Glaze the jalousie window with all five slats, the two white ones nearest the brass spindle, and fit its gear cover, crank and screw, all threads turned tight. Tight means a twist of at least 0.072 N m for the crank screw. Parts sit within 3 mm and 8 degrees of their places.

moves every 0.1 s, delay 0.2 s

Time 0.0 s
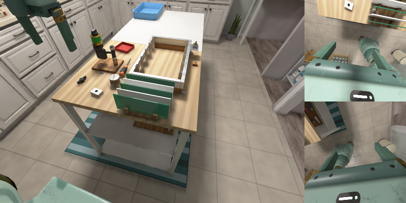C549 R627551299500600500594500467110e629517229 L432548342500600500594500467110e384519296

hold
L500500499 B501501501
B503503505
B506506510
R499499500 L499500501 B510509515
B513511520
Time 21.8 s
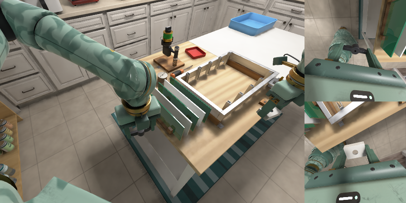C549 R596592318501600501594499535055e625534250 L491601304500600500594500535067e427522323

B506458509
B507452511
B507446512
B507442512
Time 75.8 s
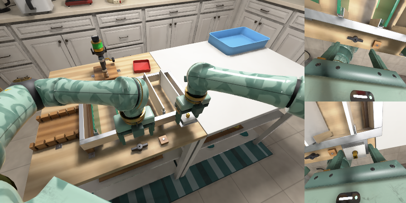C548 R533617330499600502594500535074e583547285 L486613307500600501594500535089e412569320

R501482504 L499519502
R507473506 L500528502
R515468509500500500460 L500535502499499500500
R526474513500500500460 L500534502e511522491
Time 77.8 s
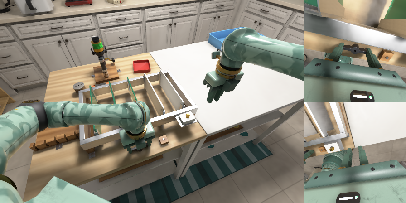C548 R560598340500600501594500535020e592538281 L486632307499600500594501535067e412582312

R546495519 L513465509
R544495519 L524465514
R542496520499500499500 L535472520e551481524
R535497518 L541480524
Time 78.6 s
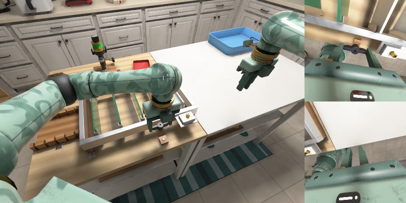C548 R588594351499600500594501535020e589539282 L513609322499600499594502535067e437568326

L543486524e556484498
L536488521
L526492516
L514497510
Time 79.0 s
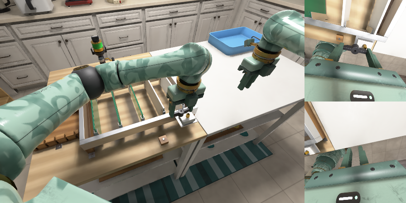C548 R588594351500600500594500535020e589539282 L529603330498600500594502534067e456563326

L505500506
L501502503500500500500
hold
L499502501
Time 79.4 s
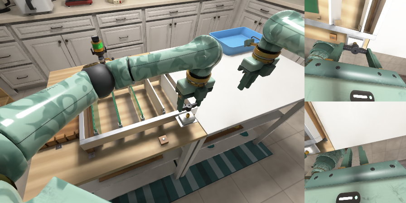C548 R588594351500600500594500535020e589539282 L533602332499600500594501535067e460561325

L499505500
L501510499
L502513498
L502513498500499500500
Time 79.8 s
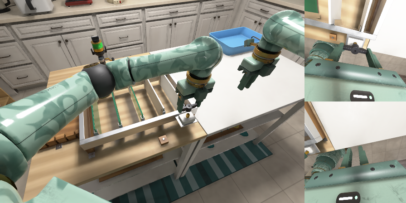C548 R588594351500600500594500535020e589539282 L533603332499600500594501535067e460562325

L501512498
L500512500
L500512502
L500513501e511507494
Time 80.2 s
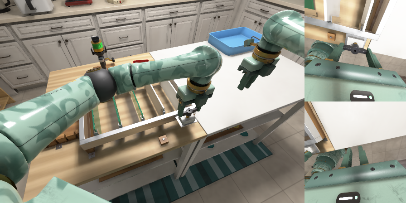C548 R588594351500600500594500535020e589539282 L534608330499600501594501535067e461565324

L499511501
hold
hold
hold
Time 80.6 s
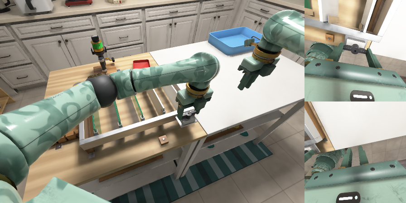C548 R588593351500600500594500535020e589539282 L534611330499600501594501535067e461568322

L500503502500500500519
hold
hold
hold
R500500504 L499500501
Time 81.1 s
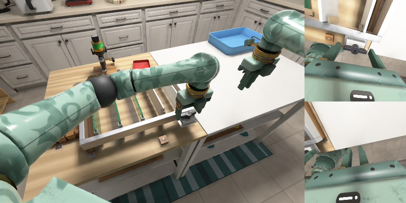C548 R588593351500600500594500535020e589539282 L534612330499600501594501535086e461568322

R498493503500497500500 L498491501
R494488501500493500500 L496482502
R486491497500490500500 L488479501
R478499494500488500500 L478480501
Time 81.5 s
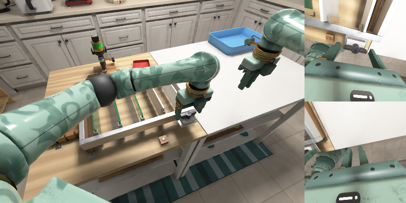C548 R588591351500600500593500538020e590537281 L533608330499600501594501535086e460565324

R468505489500485500500 L465486502
R458508485499483500500 L454493502e466483510
R454509482499482500500 L449498501e461485507
R453509482499482500500 L449498501e462489503
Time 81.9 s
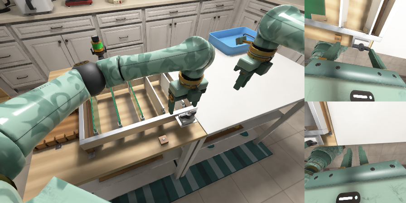C548 R576590345500600501583499556020e594537279 L522600330499600501594500535086e445560328

R454510482499482500500 L449498501
R453510482499481501500 L448498502
R453509482500481501500 L448498502498501500500
R453509482500481500500 L448498502e462491492
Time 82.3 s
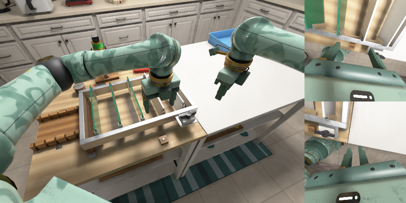C548 R556594336501600500564499577020e593539280 L500599330499600501594500535086e423558327

R452510482499481500500 L448498501e463492489
R453510482499482500500 L448498502e463490486
R457509484500482500500 L449498502e465488483
R461510486500482500500 L449498501e466487480
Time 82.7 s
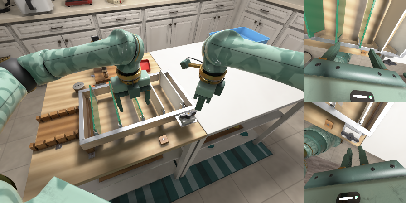C548 R536597327501600500540499592020e587541284 L477596330499600501594500534086e402555320

R468511488499482501500 L451499502
R475514491499482501500 L456500502
R475521492500485500500 L466500502
R474530492500490500500 L477501502
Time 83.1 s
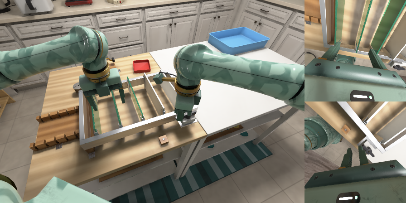C548 R519602319500600500510500600020e579545286 L454594330499600500594501534086e384551308

R479540494500492500500 L487502502
R486544496500492500500
R493538499500493500500
R497527501500495500500
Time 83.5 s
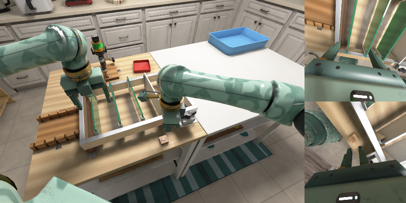C548 R511615316501600500497500600020e573556287 L448593330499600500594501534086e380549303

R498514503
R499505503
hold
hold
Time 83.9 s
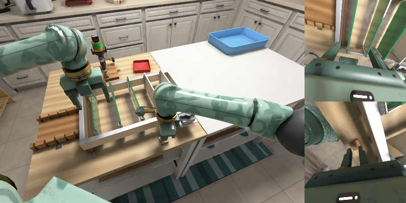C548 R510624315501600500491500600020e571561286 L448593330499600500594501534086e380549303

R499508502
R499514502
R499516503
R500514503
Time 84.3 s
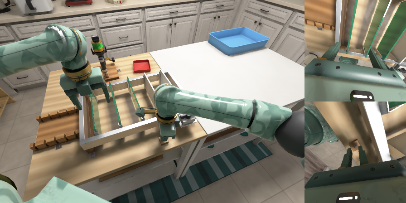C548 R510627315500600500491500600020e571563285 L448593330499600500594501534086e380549303

R499513502
R499511502
R499507503
hold
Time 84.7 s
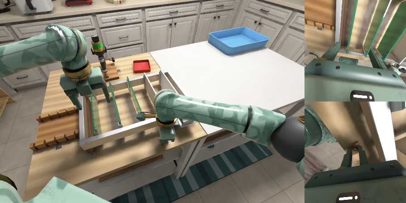C548 R510631315500600500491500600020e570566285 L448593330499600500594501534086e380549304

hold
R499505503500501500480
hold
R499505503500500500500
hold
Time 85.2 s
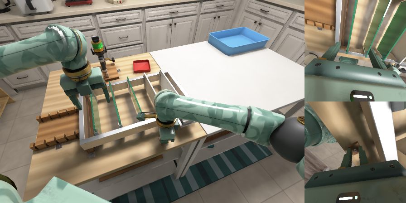C548 R510631315500600500491500600008e570566285 L448594330499600500594501534086e380549304

R499501503
R499494503
R499485503500496500500
R499479503500491500500
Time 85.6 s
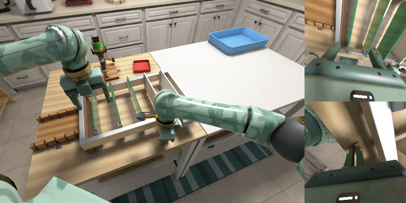C548 R510629315500600500490500600008e571565285 L448593329499600500594501534086e380549303

R499476502500486500500
R500474503500483500500
R502473505500482500500
R505473506499482499500
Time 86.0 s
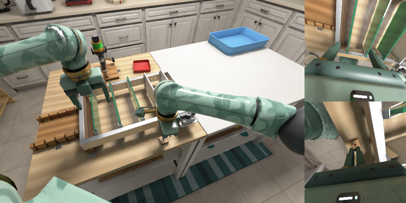C548 R510619315500600501472499596008e572559286 L448593330499600500594501534086e380549303

R508477509499483499500
R511482511500483500500
R515487513500482500500
R520489515500482500500
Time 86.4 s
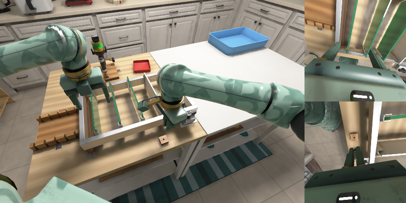C548 R515607318500600500444500583008e575553287 L448593330499600500594501534086e380549303

R522491517500482500500
R523492518500482500500
R523492518500483499500
R523492518500483499500
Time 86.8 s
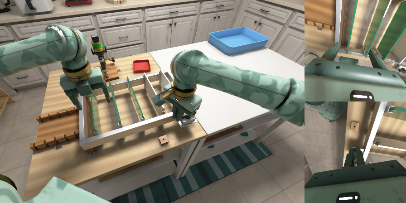C548 R523603324500600500426500567008e580552285 L448593330499600500594501534086e380549303

R519495516500484500500
R513500512500487500500
R509506508500490500500
R505512506500493500500
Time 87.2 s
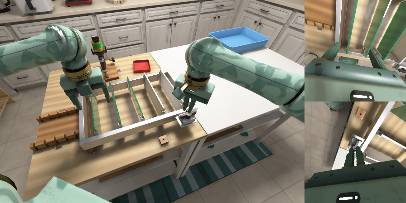C548 R532600329500600500412500548008e583552284 L448593330499600500594501534086e380549303

R503513505500484499500e514515490
R501508504500465499500
R499504503500451500500
R499502503500447500500
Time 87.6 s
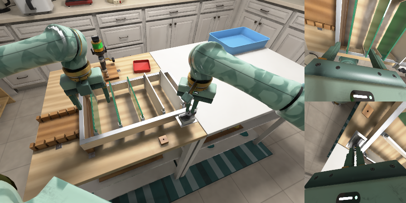C548 R534604330500600500402500519008e582558283 L448594330499600500594501534086e380549303

R499502503500447500500
R499502503500447500500
R499502503500446500500e509516491
R499502503500447500500
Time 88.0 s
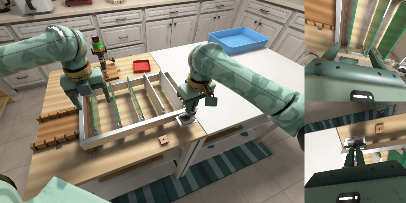C548 R534604330500600500418500442008e581563282 L448594330499600500594501534086e380549303

R499502503500459500500
R499502503500480500500
R499502503
hold
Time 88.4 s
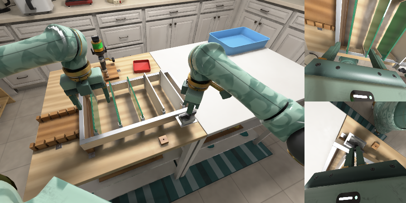C548 R534604330500600500463500407008e579567281 L448594330499600500594501534086e380549303

hold
R499504503
R498505504
R498506504
R498507503
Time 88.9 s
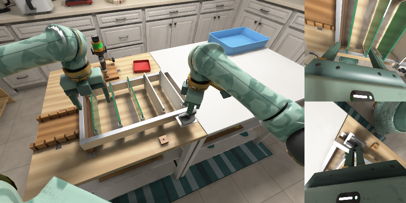C548 R533605330500600500464500407008e578568281 L448594330499600500594501534086e380549303

R499507503
R499506503
hold
hold
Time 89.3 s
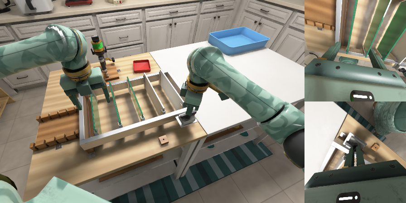C548 R533606330500600500464500407008e578569281 L448593330499600500594501534086e380549304

R499504503499523500500
R499504503500546500500
R499504503500555500500e520492495
R499504503499556500500e520492495
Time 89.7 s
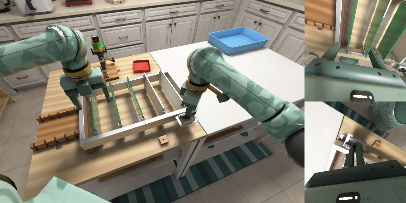C548 R533606330500600500435500424008e579567282 L448594330499600500594501534086e380549304

R499504503499556500500e520490495
R499504503500555500500e520489495
R499504503500556500500e520489495
R498504503499555500500
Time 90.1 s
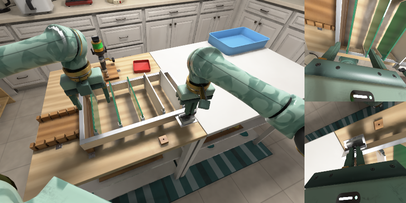C548 R533607330500600500400500508008e581562283 L448594330499600500594501534086e380549304

R498504503499555500500
R498504503500556500500
R498504503500556500500
R498504503499556500500
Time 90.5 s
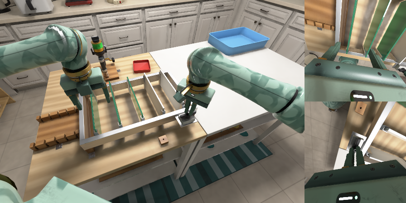C548 R533607330500600500431500573008e583556284 L448594330499600500594501534086e380549304

R498503503499556500500
R498503503500555500500
R497503503500555500500
R497503503500556500500
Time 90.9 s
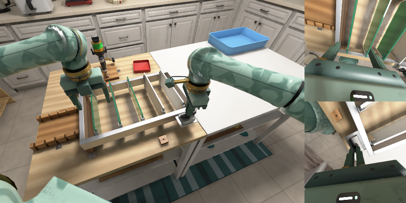C548 R534607330501600500508500600008e583550284 L448594330499600500594501534086e380549304

R497503503500555501500
R497503503500555501500
R497503503499556501500
R497503503499556500500
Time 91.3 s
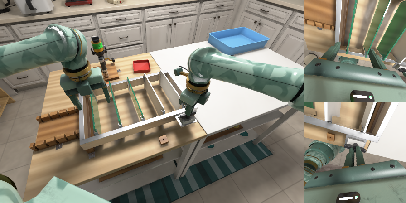C548 R534607330500600500580499561008e583544285 L448594330499600500594501534086e380549304

R497503503500555500500
R497503503500556500500
R497503503500556501500
R497503503500556501500
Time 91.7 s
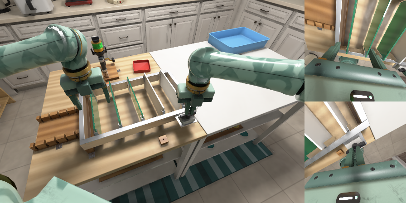C548 R534607330501600500598499481008e582538286 L448594330499600500594501534086e380549304

R497503503499555500500
R497503503499555500500
R496503503500556500500
R496503503500552500500
